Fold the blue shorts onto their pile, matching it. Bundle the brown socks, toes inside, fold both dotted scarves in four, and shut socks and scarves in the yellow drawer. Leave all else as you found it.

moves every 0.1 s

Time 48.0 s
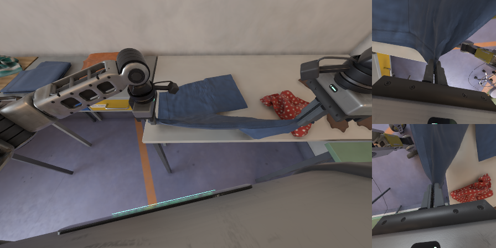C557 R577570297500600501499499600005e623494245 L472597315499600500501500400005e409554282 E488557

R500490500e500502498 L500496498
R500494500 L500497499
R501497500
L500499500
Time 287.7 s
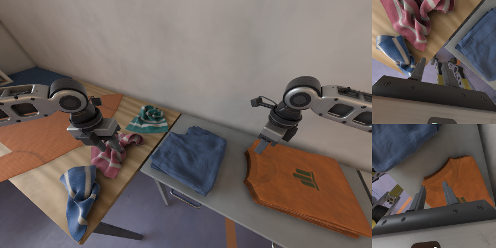C546 R567595313500600500570500571040e622540267 L437595311500600501600500499040e380530267 E500546

B499500500
B494500496
B485500489
R501500499 B474500480
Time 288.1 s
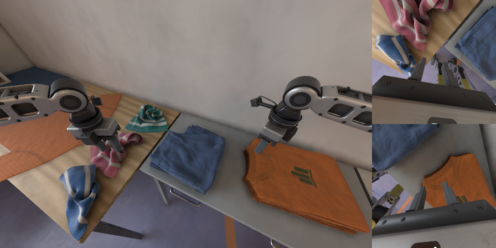C546 R567595313500600500570500572040e622540266 L437595311500600500600500499040e380530267 E500546

B463501472
R501500498 B453502465
B446502459
R500499498 B440502455
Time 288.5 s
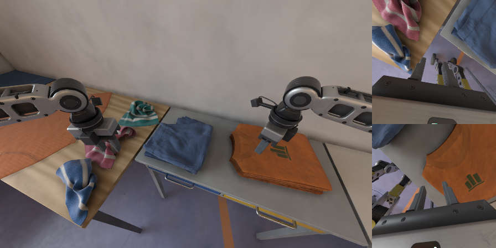C546 R567595313500600500570500572040e622540266 L437595311500600500600500499040e380530267 E500546

L501500500 B436503452
B434503450
B434503449
B435503450
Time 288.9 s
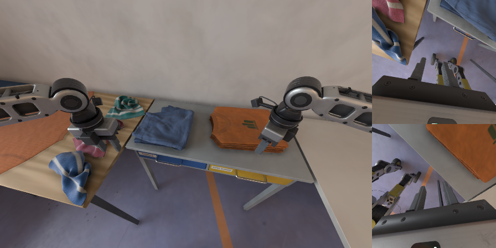C546 R567595313500600500570500572040e622540266 L437595311500600501600500499040e380530268 E500546

B438503453
B443503457
B450502462
B458501468
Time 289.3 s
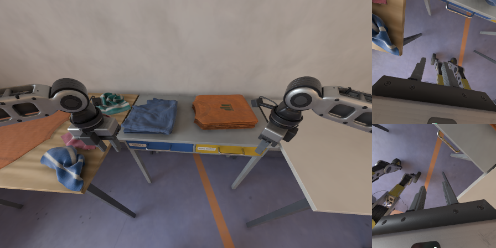C546 R567595313500600500570500572040e623540263 L437595311500600501600500499040e381530267 E500546

L500500501 B468501475
B478501483
R499501502 L498500501 B489500491
hold
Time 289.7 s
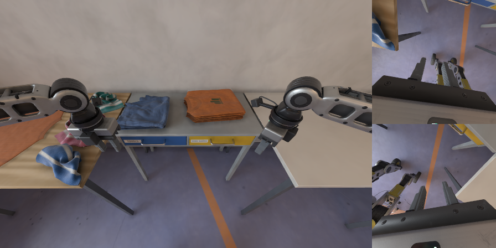C546 R567595313500600500570500572040e622540267 L437595311500600501600500499040e380530268 E500546

L500501501
hold
hold
hold
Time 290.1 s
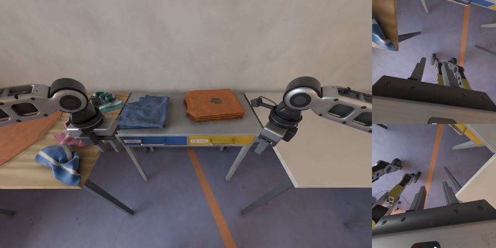C546 R567595313500600500570500572040e622540267 L437595311500600501600500499040e380530267 E500546

hold
hold
E490501
E467505
E443509
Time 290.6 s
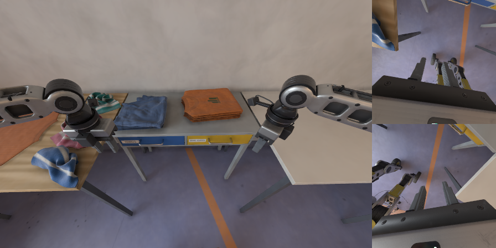C546 R563595316500600500567500574040e621540272 L433595308500600501600500504040e378530262 E498546

E432511
E445509
hold
hold
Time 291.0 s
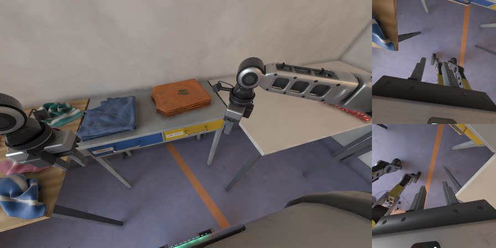C548 R541594329500600500547500588040e607539300 L416594290500600501596500527040e374530232 E484548

hold
hold
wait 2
R500501500
R499504500502498500500
